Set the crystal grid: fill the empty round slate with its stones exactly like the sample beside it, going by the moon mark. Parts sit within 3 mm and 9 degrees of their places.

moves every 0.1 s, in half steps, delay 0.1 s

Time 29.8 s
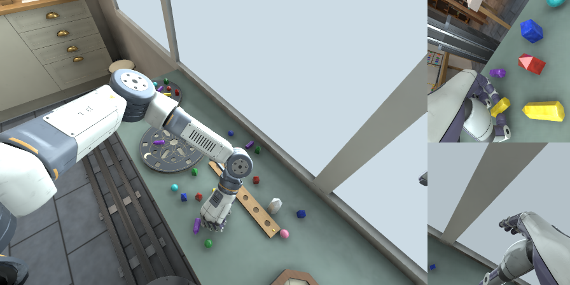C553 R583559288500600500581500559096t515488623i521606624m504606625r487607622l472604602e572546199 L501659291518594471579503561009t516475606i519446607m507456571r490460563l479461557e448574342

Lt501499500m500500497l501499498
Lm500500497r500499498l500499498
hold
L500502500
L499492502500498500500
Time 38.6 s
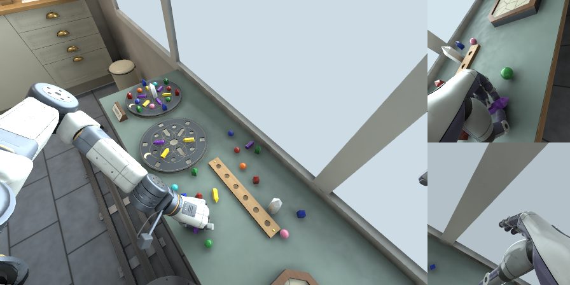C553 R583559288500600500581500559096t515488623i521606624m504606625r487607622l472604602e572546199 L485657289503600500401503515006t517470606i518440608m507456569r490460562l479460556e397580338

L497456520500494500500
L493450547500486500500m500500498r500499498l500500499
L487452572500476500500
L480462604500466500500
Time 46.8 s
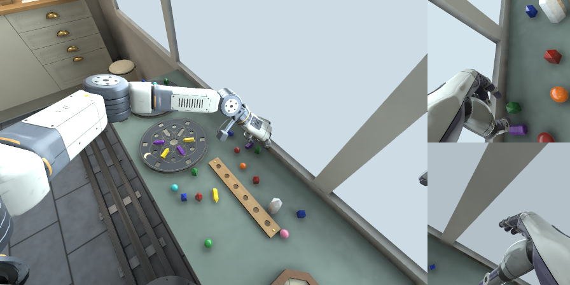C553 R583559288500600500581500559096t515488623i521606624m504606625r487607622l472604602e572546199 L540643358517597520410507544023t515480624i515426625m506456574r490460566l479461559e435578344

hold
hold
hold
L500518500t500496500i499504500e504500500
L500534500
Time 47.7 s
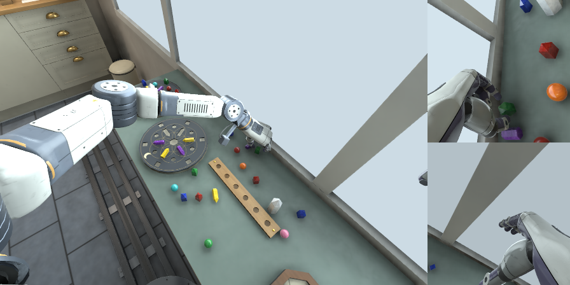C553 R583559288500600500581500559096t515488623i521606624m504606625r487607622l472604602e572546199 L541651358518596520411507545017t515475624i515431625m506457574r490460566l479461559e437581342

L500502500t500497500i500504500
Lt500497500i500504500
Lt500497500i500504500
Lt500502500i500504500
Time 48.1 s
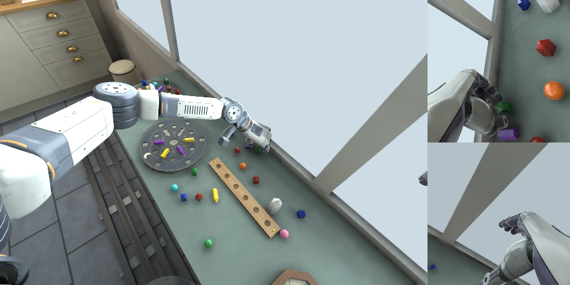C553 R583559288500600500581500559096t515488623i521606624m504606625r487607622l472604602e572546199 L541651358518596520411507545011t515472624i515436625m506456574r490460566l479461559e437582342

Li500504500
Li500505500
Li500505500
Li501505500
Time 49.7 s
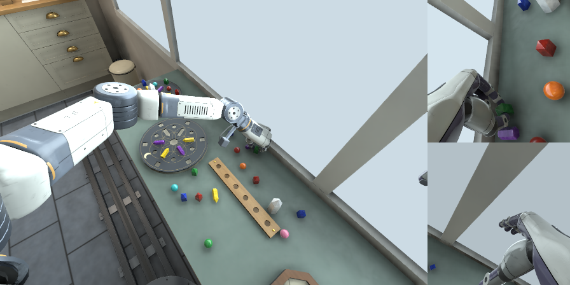C553 R583559288500600500581500559096t515488623i521606624m504606625r487607622l472604602e572546199 L541651358518596520411507545008t515473624i516445626m506456568r490460560l479460554e437581342

L476466512
L457460522
L431462534
L411474543500498500500
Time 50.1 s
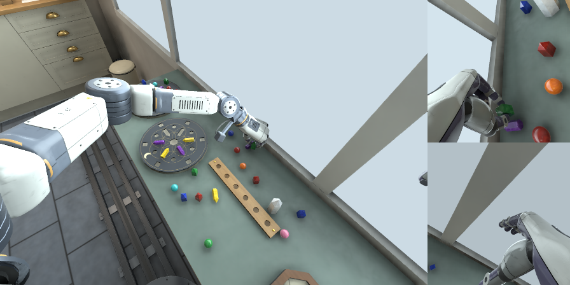C553 R583559288500600500581500559096t515488623i521606624m504606625r487607622l472604602e572546199 L534644362518596520411507545008t514474624i516446626m506456566r490459560l479459553e429578344

L394486554e413476503
L389494556500498500500
L386500557
L387502555499498502500
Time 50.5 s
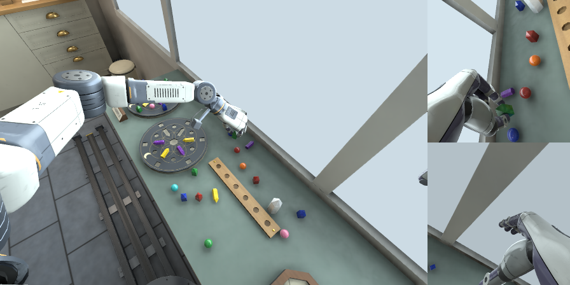C553 R583559288500600500581500559096t515488623i521606624m504606625r487607622l472604602e572546199 L511642373518596521410507544008t514474624i516446626m506456566r490459560l479459553e412574344

L386500557499496502500
L387500555
L387502555498498499500
L389504556498498499500
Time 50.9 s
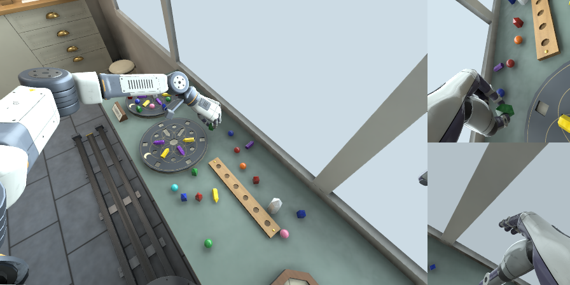C553 R583559288500600500581500559096t515488623i521606624m504606625r487607622l472604602e572546199 L491642383517596521410507542008t514474624i516446626m506456566r490459560l479459553e398571342

L404510549500498500500e466484489
L420516542e481488495
L444518530500498500500
L466516517
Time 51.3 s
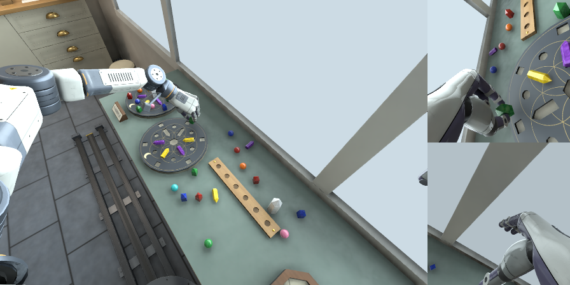C553 R583559288500600500581500559096t515488623i521606624m504606625r487607622l472604602e572546199 L473644393517596521409508541008t514474624i516446626m506456566r490459560l479459553e393568340

L485510507
hold
L500500500
hold
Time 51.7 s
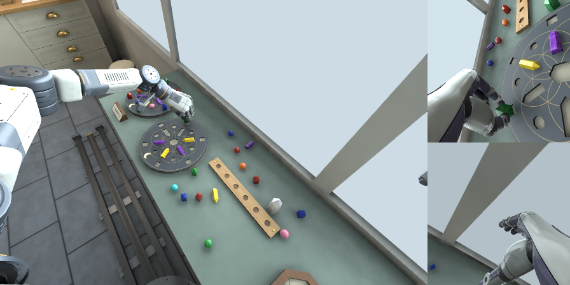C553 R583559288500600500581500559096t515488623i521606624m504606625r487607622l472604602e572546199 L470646394517596521409508540008t514474624i516446626m506456566r490459560l479459553e393569340

hold
L503500499499496502500
L505500498499492502500
hold
L503502499
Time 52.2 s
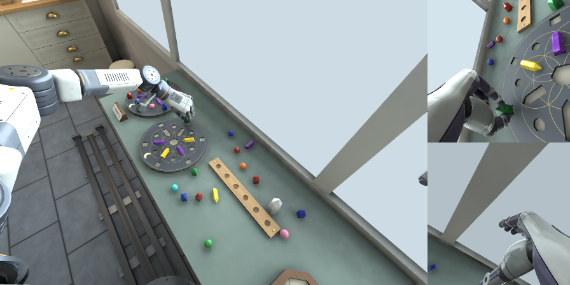C553 R583559288500600500581500559096t515488623i521606624m504606625r487607622l472604602e572546199 L471646394516597521407507537008t514474624i516446626m506456566r490459560l479459553e393568340

L500506500
L500510500t501492499r500499499
L500508500
L500508500
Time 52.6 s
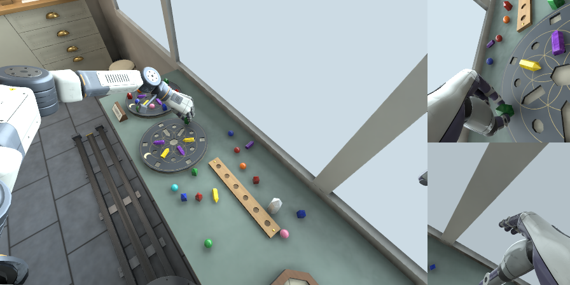C553 R583559289500600500581500559096t515488623i521606624m504606625r487607622l472604602e572546199 L471647394516597521407507537008t514474625i516446626m506456566r490458559l479459553e393569340

L500506500
hold
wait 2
Lt501496499i501503499
L500498500t501500500i500501500
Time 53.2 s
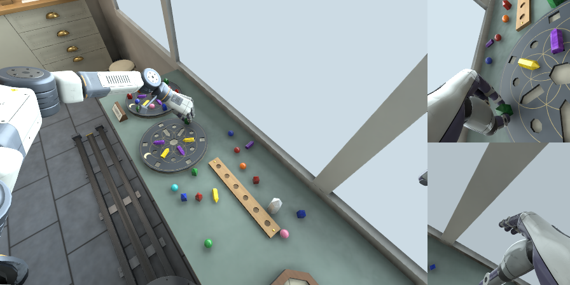C553 R583559288500600500581500559096t515488623i521606624m504606625r487607622l472604602e572546199 L470648394516597521407507537008t514474625i516445626m506456566r490458559l479459553e393569340

Lt500502500i500498500
L500494500t500504500i499496500
L500490500t500510500i499484499m500500502r500501502l500500501
L500482500t500512500i499480499m500501503r500501504l500501502
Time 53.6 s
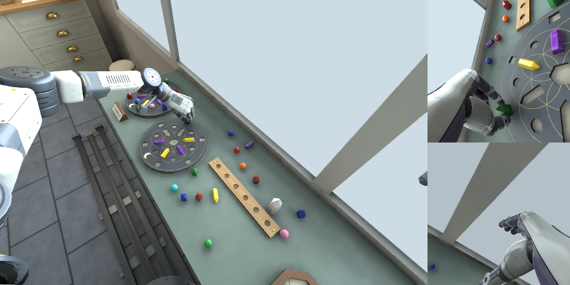C553 R583559288500600500581500559096t515488623i521606624m504606625r487607622l472604602e572546199 L471647394516597521407507537015t515478625i516440626m506456567r490458559l479459553e393569340

L503470499t500505500i499485499m500502504r500501505
L508456497502502501500t500498500i499494500m500501504r500501505
L526452488505504498500m500499504l500500502
L545458478510508495500t500496500i500501500m500499503l500500502
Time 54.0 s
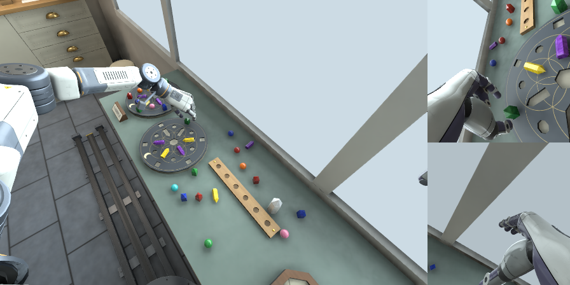C553 R583559289500600500581500559096t515488623i521606624m504606625r487607622l472604602e572546199 L472641393516596522408507538026t515483625i515426626m506458571r491460564l479460555e391566340

L570474467517512494500
L594488457522516493500l500500502
L610500448523520491500m500499501
L615504445524520488500e541524511
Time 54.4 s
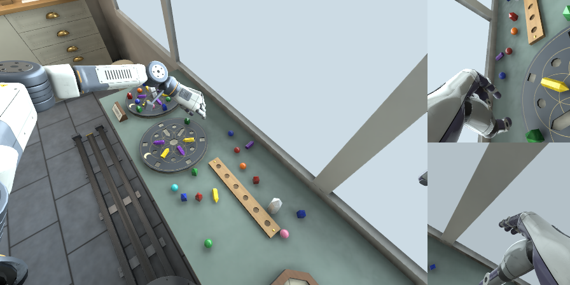C553 R583559288500600500581500559096t515488623i521606624m504606625r487607622l472604602e572546199 L487636386522592531412505547023t515480625i515426625m506457573r491460565l478460558e395568341

L618512444527520487500l500500501e549526512
L618522444527520487500e560532512
L618534444525522484500l501501501e567544509
L615544445524522483500
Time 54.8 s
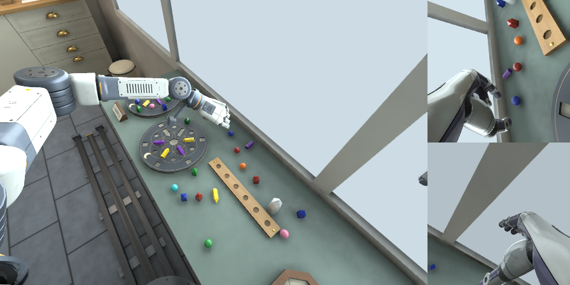C553 R583559288500600500581500559096t515488623i521606624m504606625r487607622l472604602e572546199 L511639376535583543420503560024t515480625i515426625m506456574r491460565l478460559e406574343

L600548452520518486500
L583544461518514487500
L558534473512510490500
L534524483507506494500
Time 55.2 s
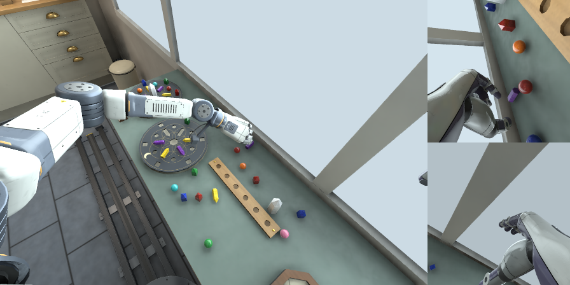C553 R584559288500600500581500559096t515488623i521606624m504606625r487607622l472604602e572546199 L532648366549572549429502570024t515480625i515426625m506456574r491460566l479461560e418585342

L515512493503502497500
hold
hold
hold
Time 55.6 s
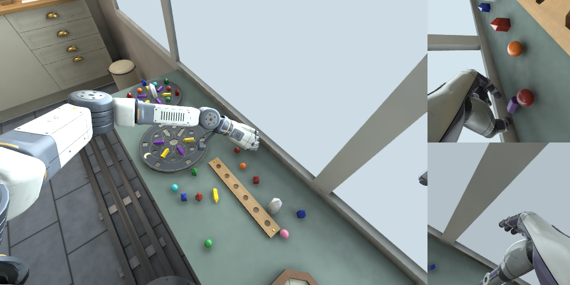C553 R583559288500600500581500559096t515488623i521606624m504606625r487607622l472604602e572546199 L534649365551571549429502571024t515480625i515426625m506456574r491460566l479461559e420586341

L500512500t500494500i500505500
L498524499
L498530499t500494500i500505500
L500522500t500494500i500506500
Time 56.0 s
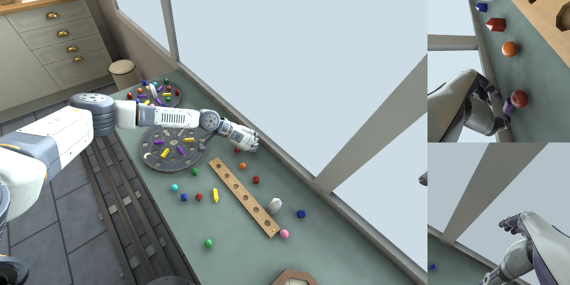C553 R583559288500600500581500559096t515488623i521606624m504606625r487607622l472604602e572546199 L534653365551571549429502571016t515474625i515431625m506456574r491460566l479461559e421589340

L500514500t500495500i500505500
L500508500t500495500i500506500
Lt501495500i501506500
Lt501494500i500506500
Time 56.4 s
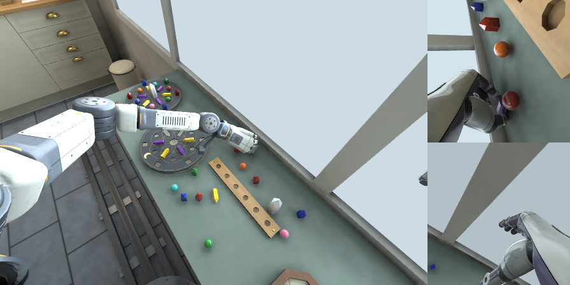C553 R583559288500600500581500559096t515488623i521606624m504606625r487607622l472604602e572546199 L534655365551571549429502571008t514470625i515437626m506456574r491460566l479461559e421590339

Lt501493500i500506500
Lt501496499i500504499
Lt502493498i501506498m500500498r499500498l500500498
Lm500500497r500500497
Ll500500497
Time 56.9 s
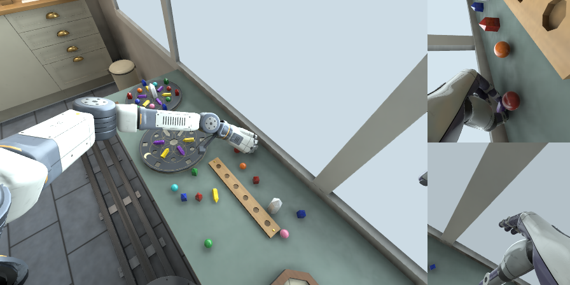C553 R583559288500600500581500559096t515488623i521606624m504606625r487607622l472604602e572546199 L534655365551571549429502571006t514468625i515438626m506456572r490460563l479461558e421590339

L495498502m500500497r500500497
L484488502500498500500
L465472508500494500500t501495498i501505498m500500497r500499498l500499498
L441458514500490500500e443446515
L416454517500488500500r500499499
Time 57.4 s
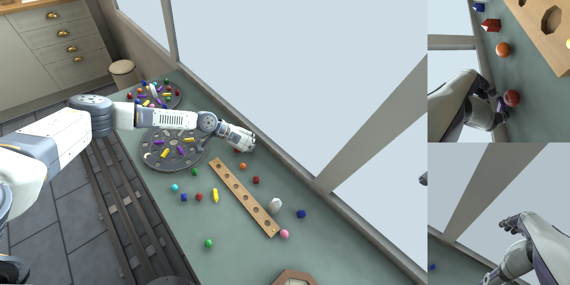C553 R584559289500600500581500559096t515488623i521606624m504606625r487607622l472604602e572546199 L529651366549571551427502569006t515468625i516439626m506456569r490460561l479460555e414584341

L396460520500486500500
L384472522500484500500
L381484525500482500500
L384496522500482500500
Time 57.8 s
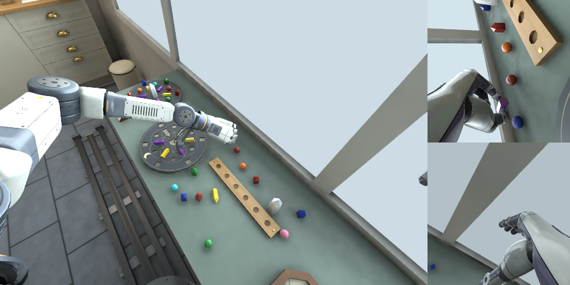C553 R583559288500600500581500559096t515488623i521606624m504606625r487607622l472604602e572546199 L505644371543571556420502559006t515468624i516439625m506456568r490459560l479460555e396573340

L393500521500484500500
L405500519500486500500
L430502516500490500500
L451504511500492500500
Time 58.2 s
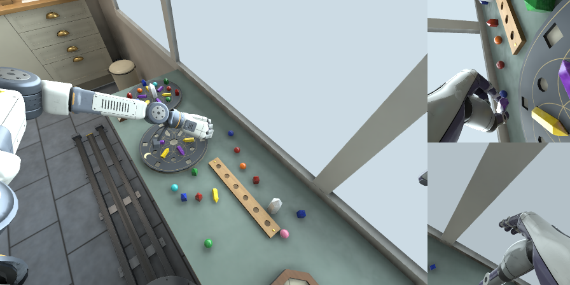C553 R583559288500600500581500559096t515488623i521606624m504606625r487607622l472604602e572546199 L487644375538570560414502552006t515468624i516439625m506456568r490459560l479460555e383566335

L465504508
L467502507500496500500
L467504507500494500500
L466504506500494500500
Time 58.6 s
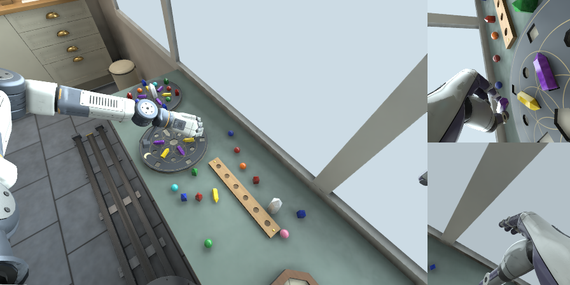C553 R583559288500600500581500559096t515488623i521606624m504606625r487607622l472604602e572546199 L480644377536570561413502549006t515468624i516439625m507456568r490459560l479460555e379565333

L467502507500494500500
L466506506
L461510507500494500500
L456514509500494500500
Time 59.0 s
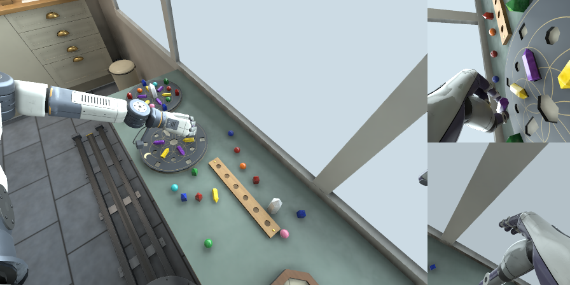C553 R583559288500600500581500559096t515488623i521606624m504606625r487607622l472604602e572546199 L472646378533571563411502545006t515468624i516439625m506456568r490459560l479460555e375565330

L455514511500492500500t499495499
L462514509502494501500
L472514506
L486510503500498500500
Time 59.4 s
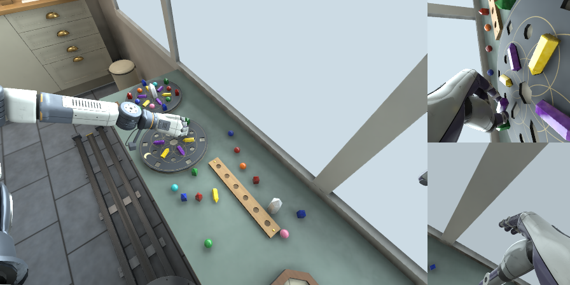C553 R583559288500600500581500559096t515488623i521606624m504606625r487607622l472604602e572546199 L465648380531570564409502542006t514468625i516439625m506456568r490459560l479460555e370568326

hold
hold
L500500500
hold
L498500499500496500500
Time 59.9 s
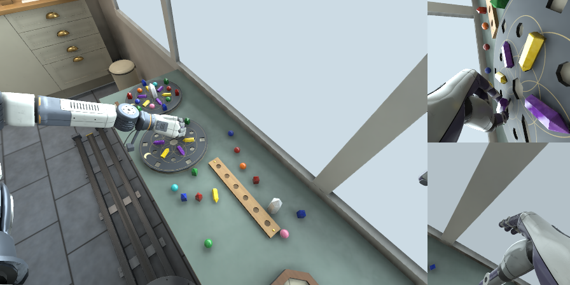C553 R583559288500600500581500559096t515488623i521606624m504606625r487607622l472604602e572546199 L463649380530570564409502541006t514468625i516439625m507456568r490459560l479460555e370568326

L497502501502492501500
L497504501502490501500
L500504500
L500504500
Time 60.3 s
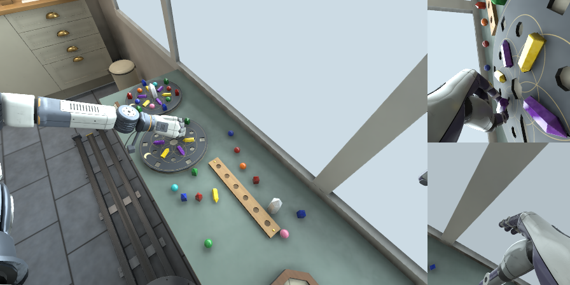C553 R583559288500600500581500559096t515488623i521606624m504606625r487607622l472604602e572546199 L463650381527570566407501536006t514468625i516439625m506456568r490459560l479460555e370568325

L500504500
L500504500
hold
hold
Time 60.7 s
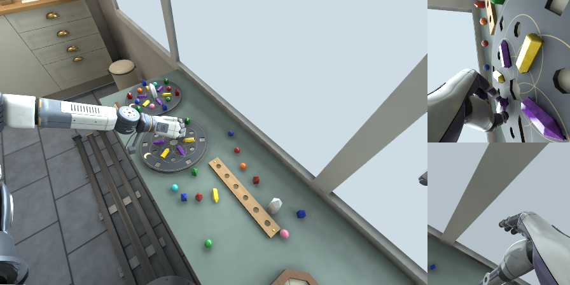C553 R583559288500600500581500559096t515488623i521606624m504606625r487607622l472604602e572546199 L463650381527570566407501536006t514468625i516439625m506456568r490459560l479460555e370569325

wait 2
Le496508494
hold
Le494518489
hold
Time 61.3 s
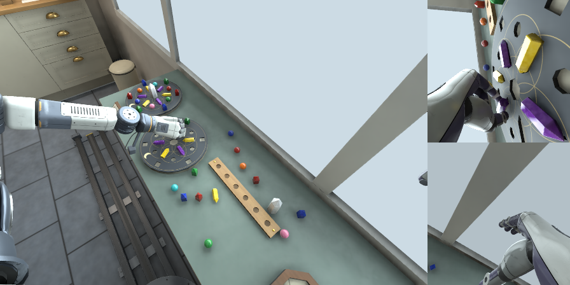C553 R583559288500600500581500559096t515488623i521606624m504606625r487607622l472604602e572546199 L463650381527570566407501536006t514468625i516439625m506456568r490459560l479460555e369571324

Le492520486
hold
Le492530482
hold
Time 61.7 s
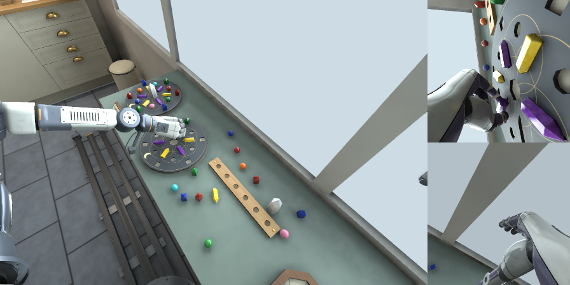C553 R583559288500600500581500559096t515488623i521606624m504606625r487607622l472604602e572546199 L463650381527570566407501536006t514468625i516439625m506456568r490459560l479460555e368575322

Lt501494498e491548469
Le492560460
Lt501495499i501503499e496572455
Lt500499500i500501500
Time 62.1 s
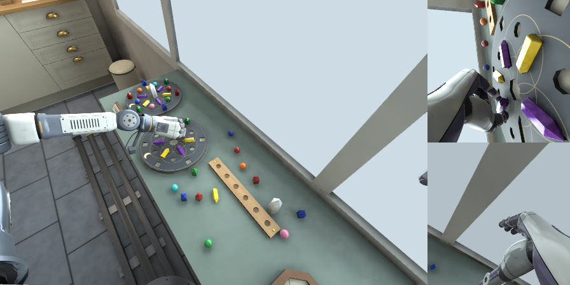C553 R583559288500600500581500559096t515488623i521606624m504606625r487607622l472604602e572546199 L463650381527570566407501536006t514468624i516439625m507456568r490459560l479460555e367586315

Lt500502500i500499500e501530481
Lt500504500i500497500
L500500500t500505500i500495500
Lt500511500i499488500m500500502r500500502l500500502
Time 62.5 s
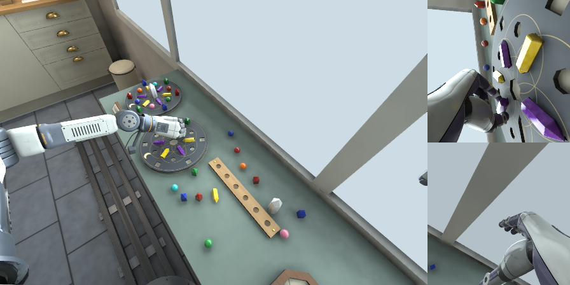C553 R583559288500600500581500559096t515488623i521606624m504606625r487607622l472604602e572546199 L463650381527570566407501536010t514471624i516437625m506456568r490459560l479460555e367590313

Lt500509500i499491500m500501503r500500503
Lt501506500m500501504l500500503
Lm500500504r500500502
Lt501500500r500500502l500500502
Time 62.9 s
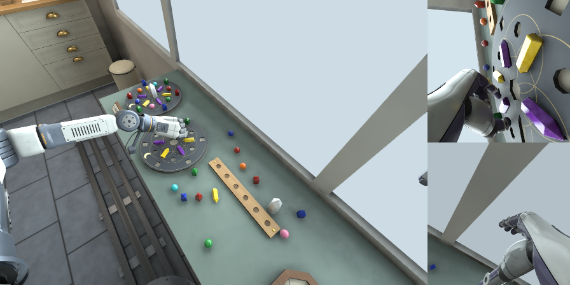C553 R583559288500600500581500559096t515488623i521606624m504606625r487607622l472604602e572546199 L463650381527570566407501536023t514480625i515427625m506457572r490459563l478460557e367589313

L500498500
L501490498r500500502
L505482491500498500500l501501501
L514472473500494500500r500501501
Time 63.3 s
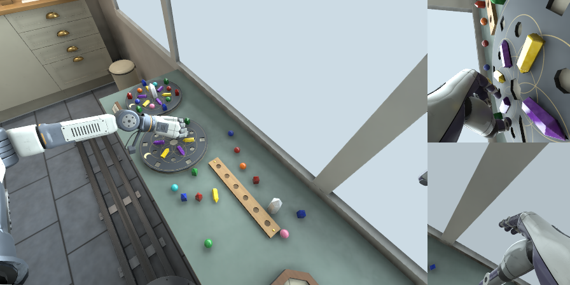C553 R583559289500600500581500559096t515488623i521606624m504606625r487607622l472604602e572546199 L463648380526570566407501536023t515480624i515427625m507456574r490459566l478460559e366588313

L526466454500492500500
L536470433498488499500
L543480422498484499500
L549488412500480500500
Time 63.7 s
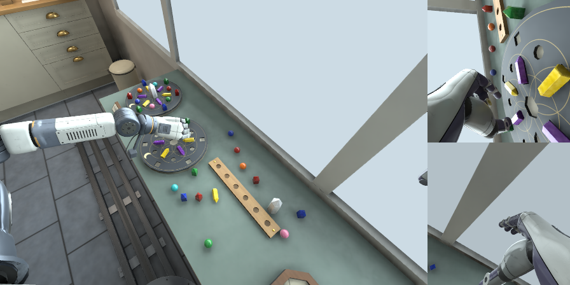C553 R583559288500600500581500559096t515488623i521606624m504606625r487607622l472604602e572546199 L469643368521571568404502528023t515480624i515427625m507456574r490460566l479461560e365594307

L559494396502478501500
L569498381500474500500e585646378
L575500370500472500500e606634367
L573498371500472500500e614608364
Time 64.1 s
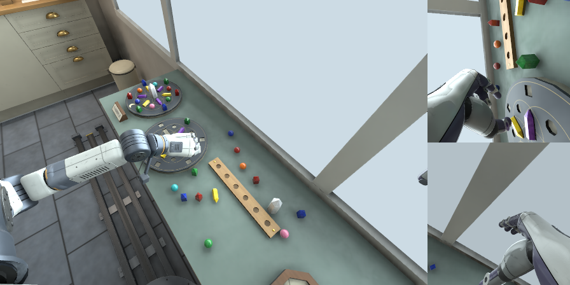C553 R583559289500600500581500559096t515488623i521606624m504606625r487607622l472604602e572546199 L482642345509571570401502512023t515480624i515427625m507456574r490460566l479461560e381622283

L573500371500472500500e616580364
L570502379500474500500e595550397
L562508393500476500500e566526444
L548518413500482500500e539512483
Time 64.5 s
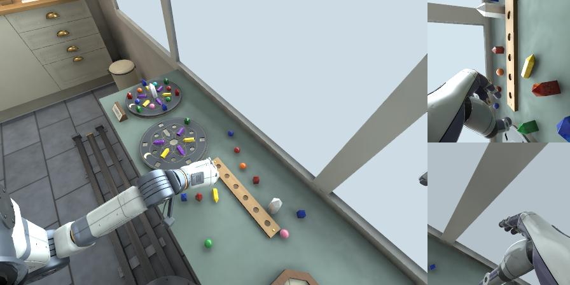C553 R583559288500600500581500559096t515488623i521606624m504606625r487607622l472604602e572546199 L494642323498571571400502495023t515480624i515427625m507456574r490460566l479461560e400634263

L532528444500488500500e518506503
L518532464500492500500e506502513
L508528486e497498520
L501520496e492498521
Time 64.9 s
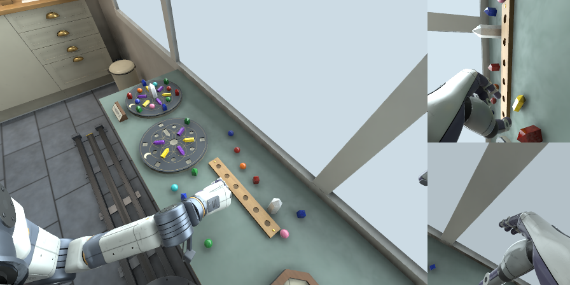C553 R583559288500600500581500559096t515488623i521606624m504606625r487607622l472604602e572546199 L500648312492571570401502487023t515480624i515427625m507456574r490460566l479461560e402635264

L499510502e495498513
hold
hold
L501514498t500497500i500502500
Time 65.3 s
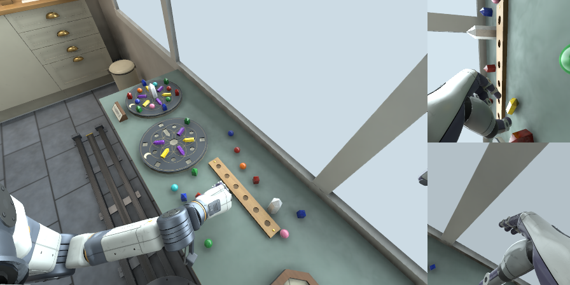C553 R583559288500600500581500559096t515488623i521606624m504606625r487607622l472604602e572546199 L500649312492571570401502487023t515480624i515427625m507456574r490460566l479461560e401635266

L499526497t500495500i500505500
L499528497t500495500
L498522499t500495500i500505500
L500514500t500495500i500505500
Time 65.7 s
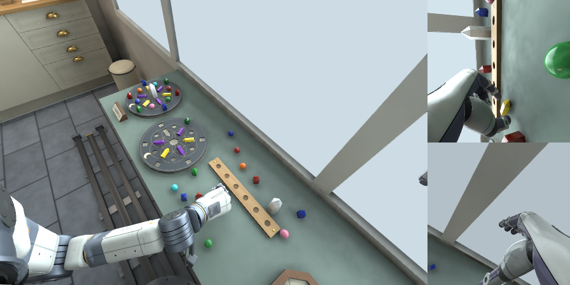C553 R583559288500600500581500559096t515488623i521606624m504606625r487607622l472604602e572546199 L500654311492571570401502487016t515475624i515431625m507456574r490460566l479461560e400634265

Lt500496500i500505500
Lt501495500i500505500
Lt501495500i500505500
Lt501495500i500505500
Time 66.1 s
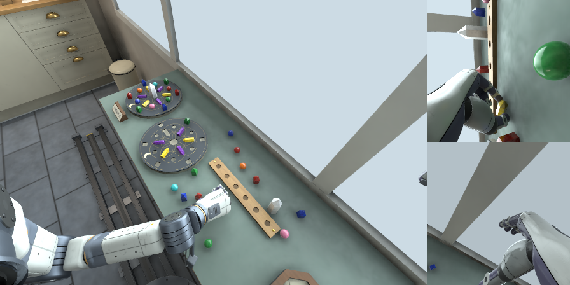C553 R583559288500600500581500559096t515488623i521606624m504606625r487607622l472604602e572546199 L500655311492571570401502487009t514471625i515437626m507456574r490460566l479461560e400634265

Lt501494500i500506500
Lt501498499i500502499
L499502502t502494498i501506498m500500499r500499498l500500499
Lt502495498i501505498m500500497r500500497l500500497
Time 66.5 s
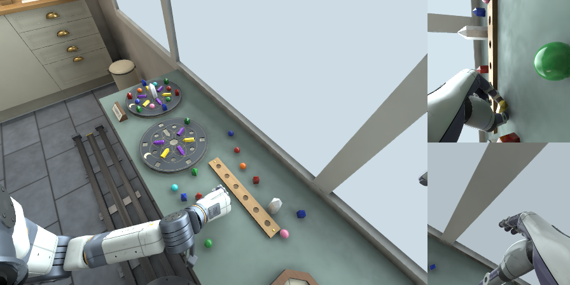C553 R583559288500600500581500559096t515488623i521606624m504606625r487607622l472604602e572546199 L500655312492571570401502487006t514469624i515439626m507456574r490460565l479461559e400634265

Lt502493499i501506499
L500500500t501494499m500500497r500500497
L500492500m500500497l500499498
L499482502
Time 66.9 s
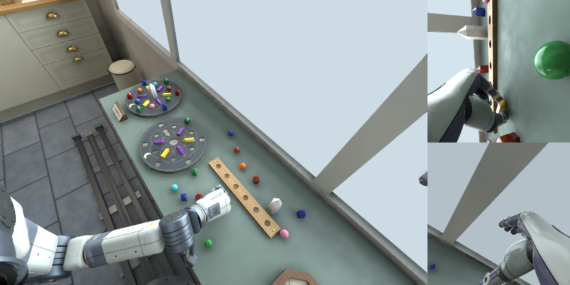C553 R583559288500600500581500559096t515488623i521606624m504606625r487607622l472604602e572546199 L500655311492571570401502487006t514469625i516439626m507456570r491460562l479461556e400634265

L494464510500498500500r499499499
L484452524500496500500
L467448547500490500500
L450454569500486500500
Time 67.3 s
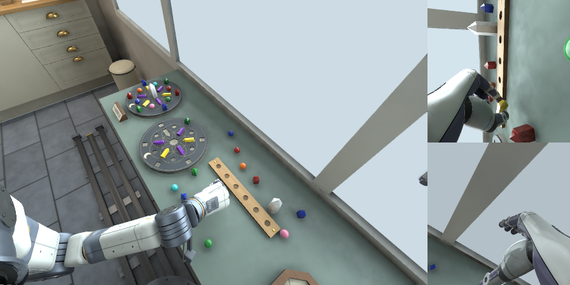C553 R583559288500600500581500559096t515488623i521606624m504606625r487607622l472604602e572546199 L496646316490571570401502484006t514469625i516439626m507456569r490459561l478460555e400634268

L433468592500480500500
L423482607501476503500
L417492616501476503500
L415498617500476500500
